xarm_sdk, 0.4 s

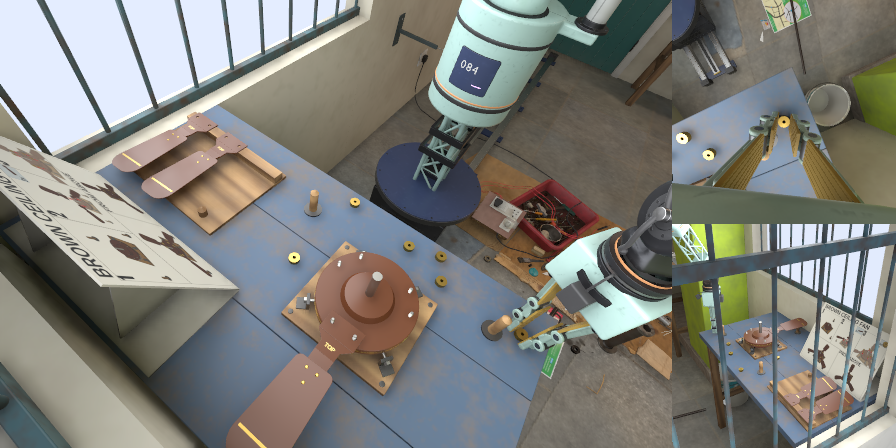R 800 414 28, 0 1 -100, 54 84 0, 21. Camera 1220 199 610, -53 -27 -81, -59 80 12
arm.set_servo_cartesian([800.4, 414.1, 28.4, 179.7, -0.2, 147.2])
arm.set_gripper_position(103)

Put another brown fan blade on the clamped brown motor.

arm.set_servo_cartesian([784.1, 423.3, 44.7, 179.7, -0.2, 147.2])
arm.set_gripper_position(0)
